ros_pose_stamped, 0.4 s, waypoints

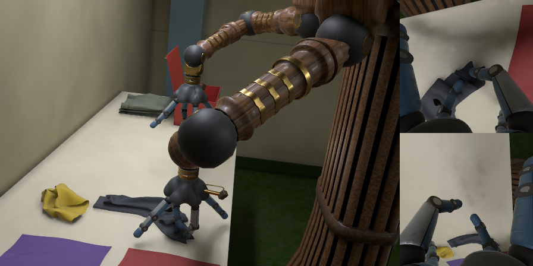R 481 -289 179, 0 1 -100, -44 90 0, 35, tips 0 -27 179, 143 0 160, 0 27 179, -143 0 161. L 424 176 20, 0 0 -100, -56 83 0, 26, tips 0 23 179, 146 0 158, 0 -22 179, -146 0 157. Base. Camera 330 1268 739, 6 -94 -35, -99 -10 9
right_pose: {position: {x: 0.4807, y: -0.2887, z: 0.1787}, orientation: {x: -0.224, y: 0.975, z: 0.003, w: 0.001}}
right_gripper: {position: 0.0350}
right_thumb: {thumb_x: 0.0000, thumb_y: -0.0271, thumb_z: 0.1789}
right_index: {index_x: 0.1434, index_y: 0.0001, index_z: 0.1599}
right_middle: {middle_x: 0.0000, middle_y: 0.0274, middle_z: 0.1787}
right_ring: {ring_x: -0.1427, ring_y: 0.0001, ring_z: 0.1605}
left_pose: {position: {x: 0.4239, y: 0.1757, z: 0.0198}, orientation: {x: -0.294, y: 0.956, z: 0.001, w: 0.001}}
left_gripper: {position: 0.0257}
left_thumb: {thumb_x: 0.0000, thumb_y: 0.0230, thumb_z: 0.1787}
left_index: {index_x: 0.1456, index_y: 0.0000, index_z: 0.1578}
left_middle: {middle_x: 0.0004, middle_y: -0.0224, middle_z: 0.1787}
left_ring: {ring_x: -0.1463, ring_y: 0.0000, ring_z: 0.1573}
base: {forward: 0.0000, left: 0.0000, turn_left: 0.000}

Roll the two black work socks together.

right_pose: {position: {x: 0.4805, y: -0.2886, z: 0.1788}, orientation: {x: -0.224, y: 0.975, z: 0.003, w: 0.001}}
right_gripper: {position: 0.0353}
right_thumb: {thumb_x: 0.0000, thumb_y: -0.0270, thumb_z: 0.1789}
right_index: {index_x: 0.1465, index_y: 0.0002, index_z: 0.1568}
right_middle: {middle_x: 0.0000, middle_y: 0.0273, middle_z: 0.1787}
right_ring: {ring_x: -0.1463, ring_y: 0.0001, ring_z: 0.1569}
left_pose: {position: {x: 0.4280, y: 0.1700, z: 0.0200}, orientation: {x: -0.294, y: 0.956, z: 0.001, w: 0.002}}
left_gripper: {position: 0.0121}
left_thumb: {thumb_x: 0.0000, thumb_y: 0.0150, thumb_z: 0.1788}
left_middle: {middle_x: 0.0004, middle_y: -0.0151, middle_z: 0.1787}
left_ring: {ring_x: -0.1459, ring_y: 0.0000, ring_z: 0.1574}
